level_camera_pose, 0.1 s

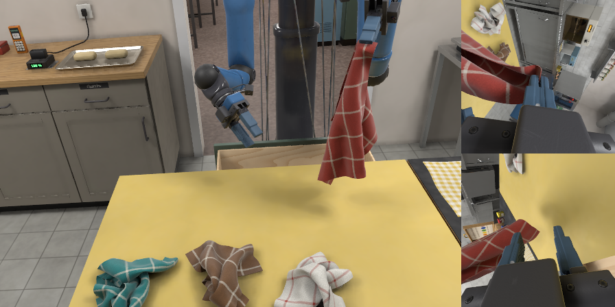R 17 579 978, 52 57 -63, -43 82 38, 44. L 278 304 897, -43 42 -80, -20 -91 -36, 2. Base. Camera 1547, -4 54 84, 100 7 0
R504645494552557437457582538044 L569576474457542420480409464002 B500500500

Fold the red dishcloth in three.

L569576474457542420480409464000
